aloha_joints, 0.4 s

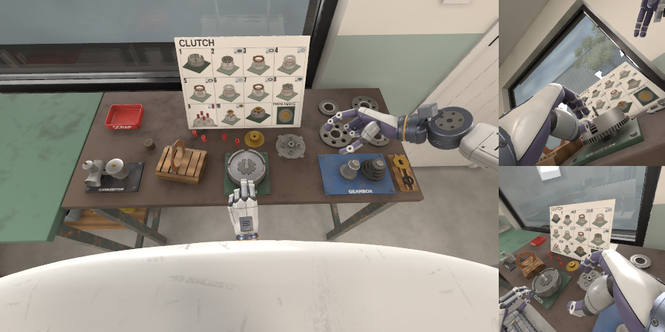R joints 20 75 -44 108 128 -32 -8, 455 -240 201, -19 74 -64, 97 25 0, 65, tips 15 7 125, 24 87 126, 6 87 126, -10 40 66, -21 39 60. L joints -7 10 -65 83 66 78 -64, 379 -2 70, 94 7 -34, -34 -5 -94, 8, tips 15 -34 124, 23 -58 125, 6 -58 124, -10 -42 58, -22 -41 52. Torso joints 848. Base. Head -1 62. Camera 115 -2 691, 47 -1 -88, -2 -100 0
[-0.114, 0.172, -1.133, 1.443, 1.145, 1.368, -1.120, 0.09, 0.015, -0.034, 0.124, 0.023, -0.058, 0.125, 0.006, -0.058, 0.124, -0.010, -0.042, 0.058, -0.022, -0.041, 0.052, 0.358, 1.317, -0.762, 1.881, 2.226, -0.558, -0.138, 0.68, 0.015, 0.007, 0.125, 0.024, 0.087, 0.126, 0.006, 0.087, 0.126, -0.010, 0.040, 0.066, -0.021, 0.039, 0.060, 0.848, 0.000, 0.000, 0.000, -0.024, 1.078]

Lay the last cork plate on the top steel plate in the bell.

[-0.117, 0.173, -1.134, 1.444, 1.143, 1.370, -1.120, 0.12, 0.015, -0.033, 0.125, 0.024, -0.061, 0.125, 0.007, -0.060, 0.125, -0.010, -0.041, 0.063, -0.022, -0.040, 0.058, 0.358, 1.317, -0.762, 1.882, 2.226, -0.558, -0.137, 0.68, 0.015, 0.007, 0.125, 0.024, 0.087, 0.126, 0.006, 0.088, 0.126, -0.010, 0.040, 0.066, -0.021, 0.039, 0.060, 0.848, 0.000, 0.000, 0.000, -0.024, 1.078]
